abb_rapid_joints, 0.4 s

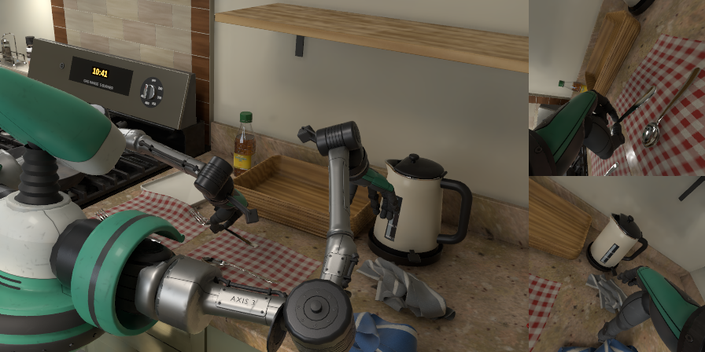R joints 86 88 -44 111 -105 94 -139, 463 -440 1099, -1 0 -100, 92 -39 -1, 96, tips 15 -12 123, 21 106 124, 4 106 125, -13 107 122, -28 104 102. L joints 118 -10 -92 89 69 -106 78, 425 -137 996, 4 40 -91, -99 13 1, 0, tips 18 -36 106, 19 -54 107, 6 -45 65, -10 -42 58, -22 -41 52. Torso joints 200. Base. Camera -503 -729 1638, 80 42 -42, 48 -87 4
T_ROB_R: MoveAbsJ [86.2,87.9,-44.0,111.1,-104.7,93.6,-139.1], vmax, fine, tool0;
T_ROB_R: g_MoveTo 96.0;
T_ROB_R: Set_thumb [15.0,-12.0,123.1];
T_ROB_R: Set_index [21.1,105.6,124.2];
T_ROB_R: Set_middle [4.0,106.3,125.3];
T_ROB_R: Set_ring [-12.5,106.7,121.6];
T_ROB_R: Set_little [-28.2,104.4,102.2];
T_ROB_L: MoveAbsJ [117.8,-10.2,-91.8,88.5,69.3,-105.6,78.0], vmax, fine, tool0;
T_ROB_L: g_MoveTo 0.0;
T_ROB_L: Set_thumb [17.6,-36.2,105.6];
T_ROB_L: Set_index [18.9,-53.7,107.5];
T_ROB_L: Set_middle [6.3,-44.7,64.6];
T_ROB_L: Set_ring [-10.3,-41.7,57.5];
T_ROB_L: Set_little [-21.6,-40.7,52.1];
Set_torso [200.1];
Set_base [0.0,0.0,0.0];

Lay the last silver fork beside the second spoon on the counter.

T_ROB_L: MoveAbsJ [116.1,-19.6,-92.3,78.9,70.3,-109.4,83.3], vmax, fine, tool0;
T_ROB_L: g_MoveTo 0.2;
T_ROB_L: Set_thumb [18.3,-38.8,104.2];
T_ROB_L: Set_index [19.6,-51.7,105.5];
T_ROB_L: Set_middle [6.3,-44.8,64.5];
T_ROB_L: Set_ring [-10.5,-41.9,57.3];
T_ROB_L: Set_little [-21.3,-40.6,52.1];
Set_base [-0.1,0.1,0.0];
